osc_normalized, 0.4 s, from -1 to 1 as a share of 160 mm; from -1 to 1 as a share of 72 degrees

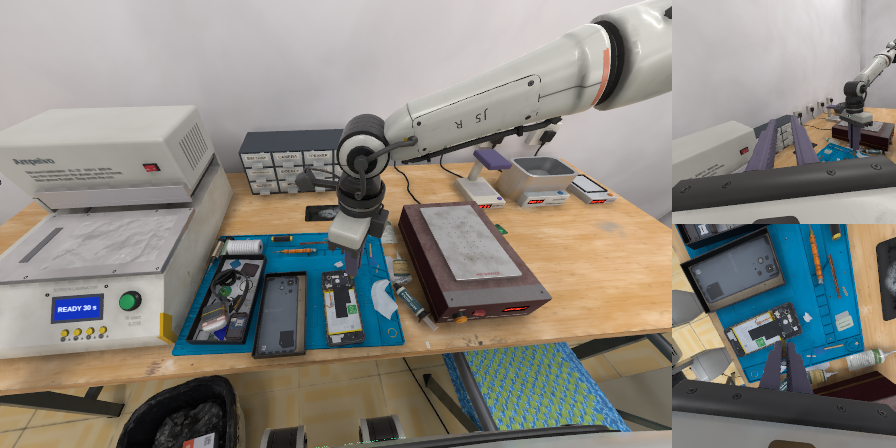R 405 -65 91, 0 0 -100, 88 -48 0, 9. L 377 344 355, 73 -68 1, -68 -73 0, 24. Base. Head -5 46. Camera 150 -7 480, 69 -6 -72, -9 -100 0

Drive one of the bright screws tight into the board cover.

[-0.005, 0.007, 0.000, 0.002, 0.001, -0.704, 1.00, 0.000, 0.000, 0.000, 0.000, 0.000, 0.000, 0.62, 0.000, 0.000, 0.000, 0.000, 0.000]
